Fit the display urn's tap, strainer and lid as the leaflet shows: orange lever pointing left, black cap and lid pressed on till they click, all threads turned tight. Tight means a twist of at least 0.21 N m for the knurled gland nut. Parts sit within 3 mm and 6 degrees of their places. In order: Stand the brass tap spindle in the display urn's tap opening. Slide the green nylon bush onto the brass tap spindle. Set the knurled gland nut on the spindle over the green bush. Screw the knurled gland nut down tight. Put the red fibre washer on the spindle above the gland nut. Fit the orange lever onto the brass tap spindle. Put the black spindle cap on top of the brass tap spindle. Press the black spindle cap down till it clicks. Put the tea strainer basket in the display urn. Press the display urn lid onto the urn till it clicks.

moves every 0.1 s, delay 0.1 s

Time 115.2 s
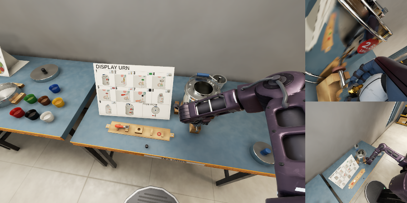C551 R556644332511599500584491553028t512517605i520558606m505558605r492535548l482535543e574555298

R499500497502445498500r500500503l501498502e552509466
R500500497503442499500t500499500r500499503l500498504e562517452
R501499498503441500500t500501500m501500500r500499505l500499503e557516446
R500499498501440500500e544509451
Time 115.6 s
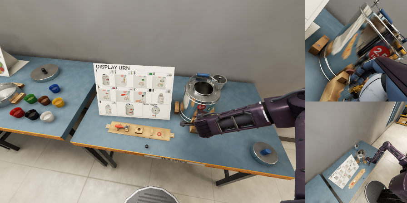C551 R556644332509599510527488595037t512514605i520564606m505564605r492535550l482533545e591556287

R500499499499440500500r500500504l500500501
R500499501498441499500r500500502l500500501
R500499501497441499500l500500501
R500499501498440499500l500500501
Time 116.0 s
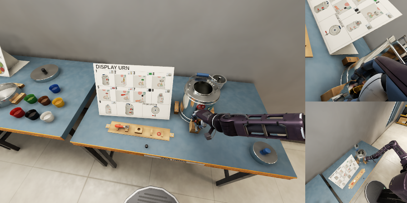C551 R556644332499599513447489584036t512515605i520564606m506563605r492534555l482533547e602556275

R500498501499441499500l500500501e488512513
R500499500499448500500l501500501e488526511
R501500498498457499500l501500502
R500500498499475500500
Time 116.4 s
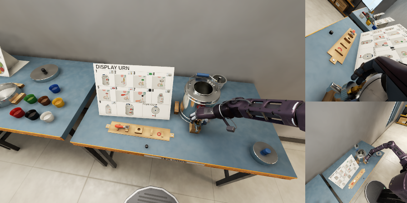C551 R556644332493599508402491520037t512514605i520564606m506563605r492534555l482533549e597559280

R498499499500490500500
hold
hold
hold
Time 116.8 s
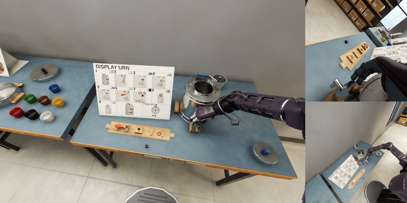C551 R556644332491599505400491498036t512515605i520564606m506563605r492534555l482533550e594562283

hold
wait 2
R500500499
hold
hold
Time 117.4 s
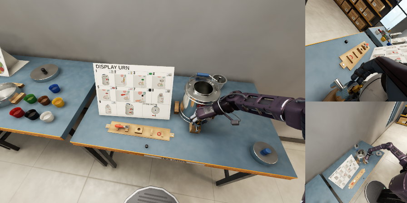C551 R556644332491599505400491498036t512515605i520564606m506563605r492534555l482533550e594562283

hold
R498499499500501500500t500506500i500494500m500495500
R498498499
R499498499500502500500t500506500i500494500m500495500
R499499499500503500500t500501499i499494499m500495500
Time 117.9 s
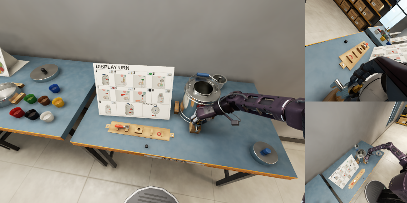C551 R556644332491599505400491499029t512517605i520559606m506559605r492534555l482533550e595562282

R498499499500504500500i499496500m500499500
R498499499500506500500t501510498i499496499m500497499l500500499
R499499500500518500500t502518496i499494498m499495498r500500498l500500498
R499499499500533500500t503523494i499492497m499493497
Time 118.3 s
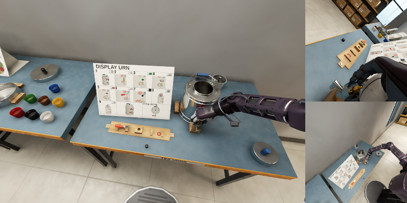C551 R556644332492599506401491507027t512518605i520556606m506557605r492534555l482533550e596561281

R498499499500546500500m499492497r500500497l501500498
R497499500500554500500t502520495i499491498m500492497l501500498
R497498501501557500500r500500498
R497498501501559500500r500500498l500500498e495488507
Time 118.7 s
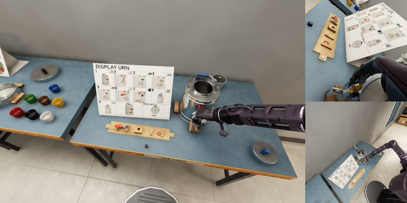C551 R555644332496600509426491566025t511519604i520556605m505557605r492534552l483533547e600555277

R498499501501559500500e498510502
R499499500500558499500t504521494r500500498l500500498e499530498
R500499500499559499500
R500500500499559499500t505521494r500500498l500501498
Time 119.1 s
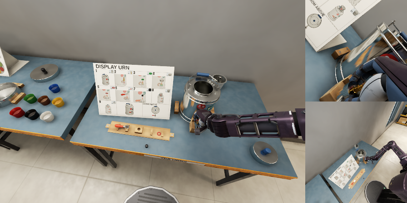C551 R556644332504600509499491600025t511519605i521556606m505557605r492534550l482533545e599557278

R498500500500558499500e467518529
R497500500499557499500e450489545
R498500500500552499500t503519495i498490497r500501499l500501499e442470548
R499498501501543498500e448472536
